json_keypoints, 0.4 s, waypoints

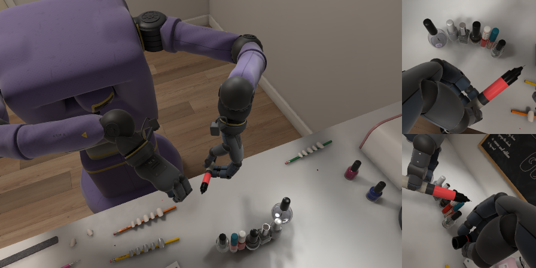R 657 149 890, 17 5 -98, 85 49 17, 2, tips 9 30 104, 26 48 106, 7 48 106. L 624 253 887, -20 -66 -72, -58 -51 63, 9, tips 17 -27 105, 26 -52 106, 7 -52 106. Camera 983 118 1474, -61 19 -77, 37 93 -6
{"right": {"points": [636.8, 143.0, 1007.8, 647.6, 143.6, 887.7, 666.8, 154.6, 891.6], "thumb": [9.2, 29.7, 103.8], "index": [26.3, 47.7, 106.0], "middle": [7.2, 47.7, 106.0]}, "left": {"points": [648.5, 331.9, 974.2, 615.9, 245.2, 896.5, 632.9, 260.2, 878.1], "thumb": [16.9, -26.7, 105.4], "index": [26.3, -51.6, 106.4], "middle": [7.2, -51.6, 106.4]}}

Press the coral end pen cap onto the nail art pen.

{"right": {"points": [665.3, 90.1, 1030.0, 694.5, 97.8, 913.5, 710.2, 108.4, 919.8], "thumb": [22.8, 50.7, 95.8], "index": [26.3, 31.7, 98.0], "middle": [7.2, 38.2, 101.5]}, "left": {"points": [630.3, 268.1, 949.4, 598.2, 166.2, 893.9, 607.0, 174.1, 877.8], "thumb": [22.4, -59.8, 89.3], "index": [26.3, -28.9, 93.5], "middle": [7.2, -38.6, 100.4]}}
